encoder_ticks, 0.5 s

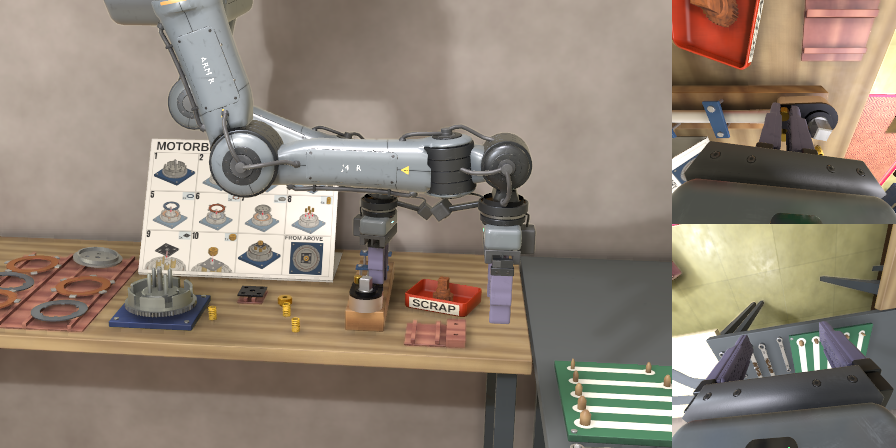R joints 12 0 0 83 0 -96 0, 505 -243 217, 0 0 -100, 0 100 0, 94. L joints -18 -6 -5 93 28 -74 144, 300 214 87, 0 0 -100, -19 -98 0, 13. Torso joints 753. Base. Camera 425 -1711 775, -10 95 -29, 99 11 0
2188,2047,2043,2997,2051,959,2050,94,1845,1977,1996,3110,2366,1204,3689,13,753,0,0,2048

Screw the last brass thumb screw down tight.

2188,2048,2043,2999,2051,957,2050,94,1836,2078,1971,3126,2033,1183,3346,0,751,0,0,2048
